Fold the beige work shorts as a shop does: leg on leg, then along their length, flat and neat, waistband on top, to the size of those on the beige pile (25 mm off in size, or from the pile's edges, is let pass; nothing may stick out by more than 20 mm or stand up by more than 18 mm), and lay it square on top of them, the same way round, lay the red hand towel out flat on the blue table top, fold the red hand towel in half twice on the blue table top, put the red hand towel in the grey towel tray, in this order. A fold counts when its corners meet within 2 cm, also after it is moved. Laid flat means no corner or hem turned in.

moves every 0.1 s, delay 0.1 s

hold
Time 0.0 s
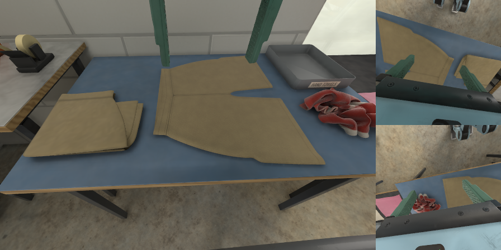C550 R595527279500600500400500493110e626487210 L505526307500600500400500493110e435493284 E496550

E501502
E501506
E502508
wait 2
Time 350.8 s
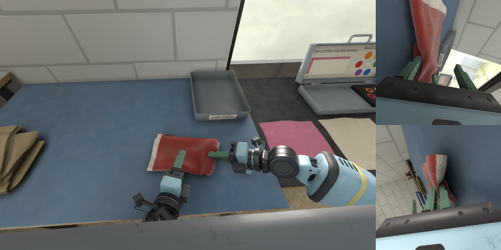C551 R517620316415544530541590485008e627584256 L493614307522529593507404528080e416622222 E496552

L500495500504500499500e497500502
L500496500504500500504
L500496501503500500500
L500497500502500499500
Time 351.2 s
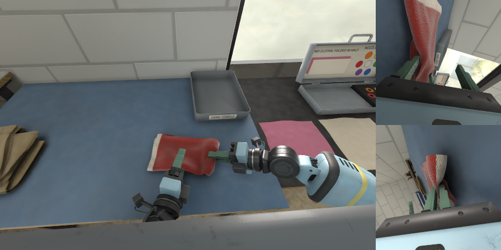C551 R517620316415544530541590485008e627584256 L493612307522524595506403523088e415622223 E496552

L500498500502500499500
hold
hold
L500500499
L499499498
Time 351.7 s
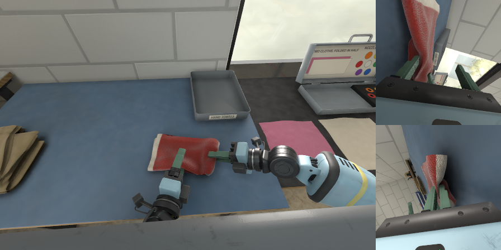C551 R517620316415544530541590485008e627584256 L493611307522522595505402522088e415622222 E496552

L499499497
L499499496
L499500495
L499501495
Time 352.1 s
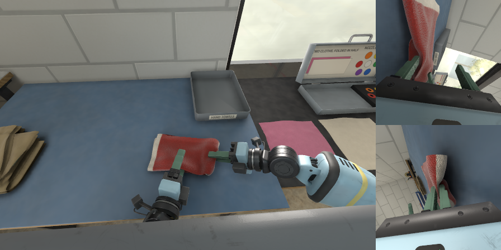C551 R517620316415544530541590485008e627584256 L493611306522522595505403522088e415622221 E496552

L499502495
L499502495
L499503496
L499503498
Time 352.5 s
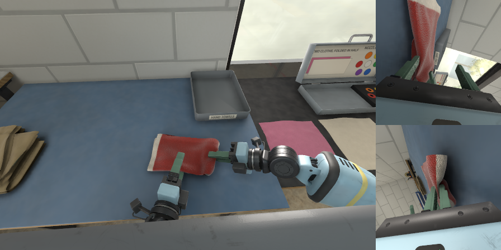C551 R517620316415544530541590485008e627584256 L492612304522522595505403522088e414621219 E496552

L500504499
L500503499
L500502499
hold
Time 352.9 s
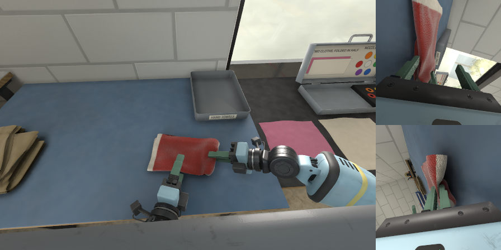C551 R517620316415544530541590485008e627584256 L492613303522522595505402522088e413621218 E496552

hold
hold
L499502500499499500500
L499503500
L500504499
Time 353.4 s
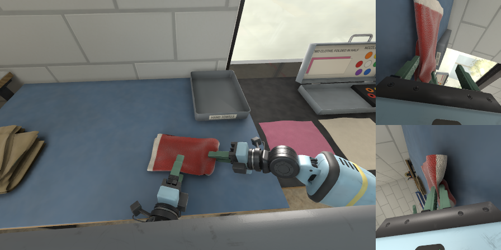C551 R517620316415544530541590485008e627584256 L492614303522523595505403522088e413621218 E496552

L500504499
L500504500
L500503501
L500503502
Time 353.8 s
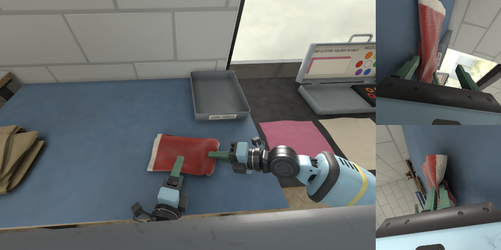C551 R517620316415544530541590485008e627584256 L492615303522523595505403523088e413621217 E496552

L501502504
L501501505
L501500505
L501500504
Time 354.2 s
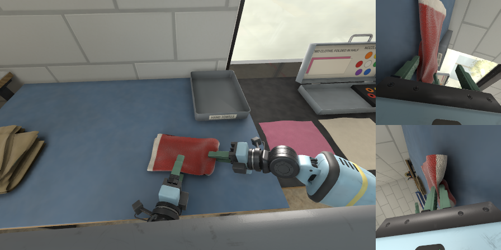C551 R517620316415544530541590485008e627584256 L492616305521523595505403522088e414621218 E496552

L501500504
L501500504
L501500504
L501500504
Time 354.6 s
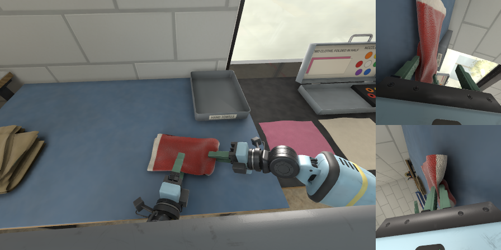C551 R517620316415544530541590485008e627584256 L492616306522523595505403522088e414621220 E496552

L500500503
L500500502
hold
hold
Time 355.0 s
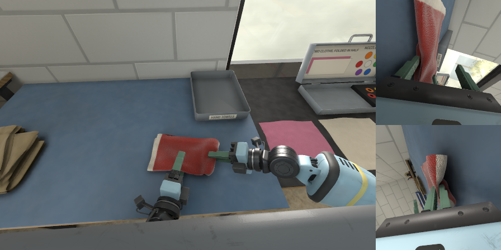C551 R517620316415544530541590485008e627584256 L493616307522523595505403522088e415622221 E496552

hold
L500497500
L500494500501501500500
L500493500502501499500
L499494501
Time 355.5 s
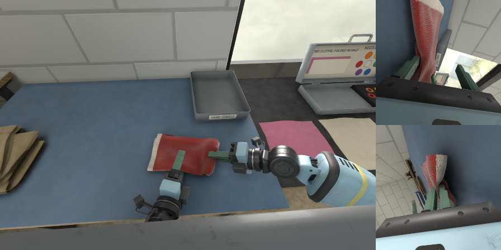C551 R517620316415544530541590485008e627584256 L493614307522522595505402521088e414622221 E496552

L498493501501500500500
L497493502501500500500
L495494503502500500500
L493495504
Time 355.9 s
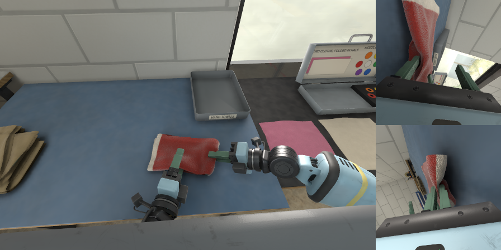C551 R517620316415544530541590485008e627584256 L491611308523520595505402519088e413621222 E496552

L493497505
L493499505
L492500505e492497505
L492500505e491497505
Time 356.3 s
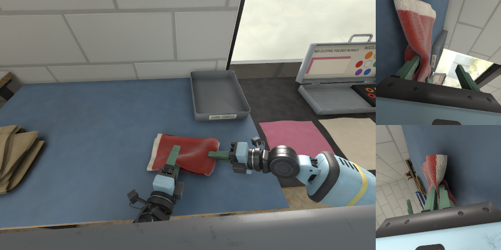C551 R517620316415544530541590485008e627584256 L489611310523519595505402519088e411621222 E496552

L492499505e493497504
L492500505e493497502
L493500505e493497502
L493501505e493497502
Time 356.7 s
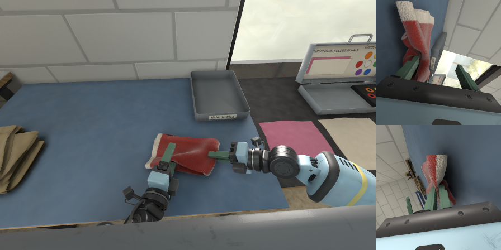C551 R517620316415544530541590485008e627584256 L485611313523519595505402519088e407619224 E496552

L493501504e493497502
L493501504
L493500504
L494500504
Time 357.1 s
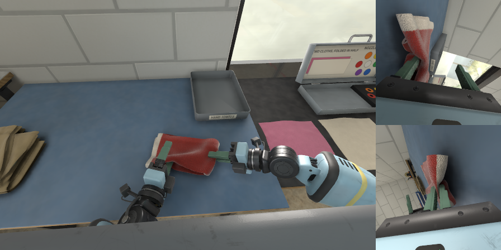C551 R517620316415544530541590485008e627584256 L482611314523519595505402519088e405618225 E496552

hold
hold
L500500500
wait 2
R500500501
R500500502 B499500500
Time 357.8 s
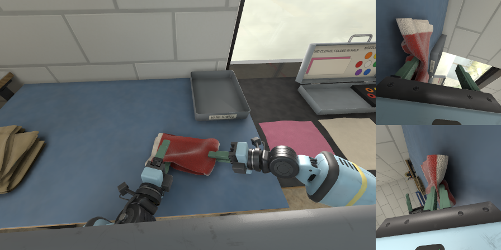C551 R517620316415544530541590485008e627585257 L481611315523519595505402519088e403618226 E496552

R500500503 B497500500
R500500504 B495500500
R500500506 B494500500
R500500507 B493500500
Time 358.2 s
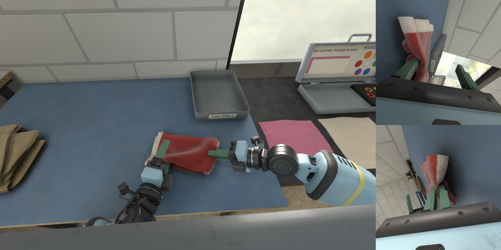C551 R517620318415544530541590485008e626585258 L481611315523519595505402519088e403618226 E496552

R499500509 B491500500
R499500510 B490500500
R500500511 B489500500
R500500512 B488500500
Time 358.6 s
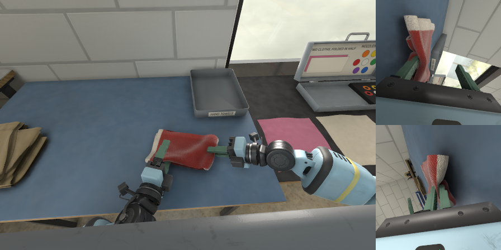C551 R517620322415544529541590485008e624585260 L481611315523519595505402519088e403618226 E496552

R499500514 B487500500
R499500514 B486500500
R500500515 B485500500
R499500516 B484500500
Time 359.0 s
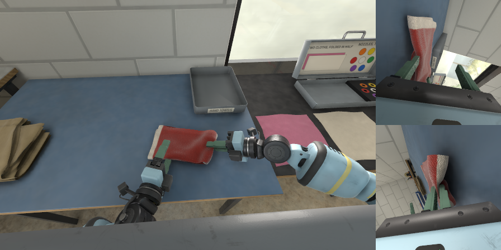C551 R516620328415544529541590485008e622586263 L481611315523519595505402519088e403618226 E496552

R499500516 B483500501
R499500516 B483500501
R499500517 B483500500
R499501517 B483500500
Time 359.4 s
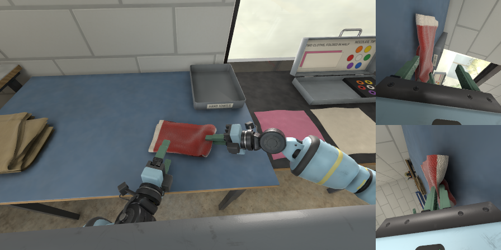C551 R516620334415543530541590485008e620588267 L481611315523519596505402519088e403618227 E496552

R499500517 B483500500
R499500517 B483500500
R499500516 B484500500
R500500516 B484500500
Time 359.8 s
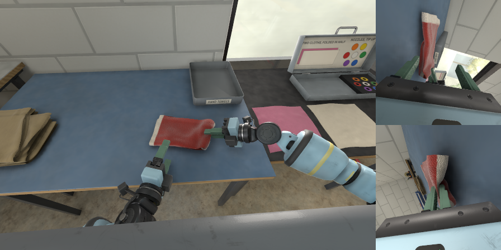C551 R515620342415543530541590485008e615589270 L481611315523519596505402519088e403618226 E496552

R499500516 B485500500
R499500514 B485500500
R499501513 B486500500
R500501513 B487500500
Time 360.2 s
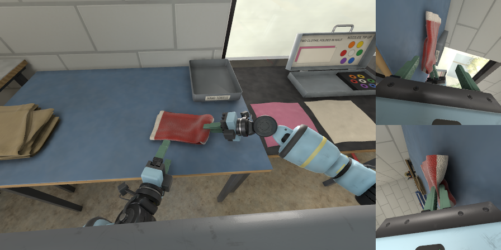C551 R515620348415543529541590485008e611590273 L481611315523519595505402519088e403618226 E496552

R499500512 B488500500
R499500511 B489500500
R500500510 B490500500
R500500509 B492500500
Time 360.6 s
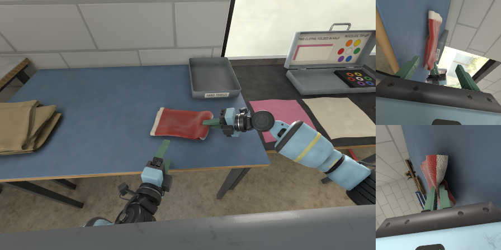C551 R515620353415543530541590486008e608591276 L481611315523519596505402519088e403618226 E496552

R499500507 B493500500
R500501506 B494500500
R500500504 B496500500
B497500500
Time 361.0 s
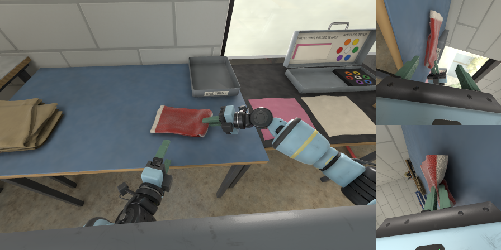C551 R515620355415543530541590485008e607591277 L481611315523519595505402519088e403618226 E496552

hold
R500501501
hold
hold
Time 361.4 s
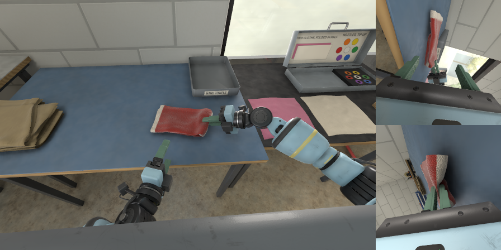C551 R515620356415543530541590486008e607591277 L481611315523519595505402519088e403618226 E496552

hold
R498494500499500499500 L500500497
R496489501499500497500 L501500494
R494486502499500495500 L501500492501499499500
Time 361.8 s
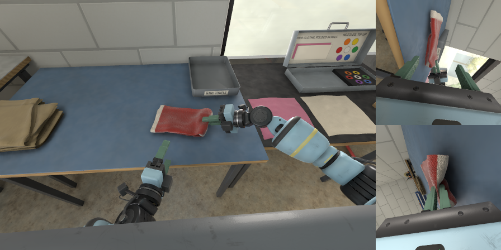C551 R514618356415544529542590485008e607591278 L481611314523519595505402519088e403618225 E496552

R494485502498500495500 L502500492
R494483502498500495500 L502500491
R494483501498500495500 L502500490500500500497
R493482501497500494500 L502501490501499500500
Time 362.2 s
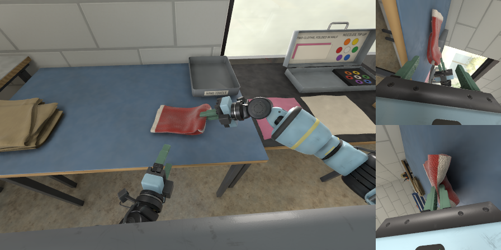C551 R511612357419551528548586483008e607586282 L482611310522518596504402518088e404618222 E496552

R493482501497500493500 L503501490
R492480501498500492500 L504501490501499500500
R492480500498500492500 L504501489501499500500
R493479500497500492500 L504502489501499500500
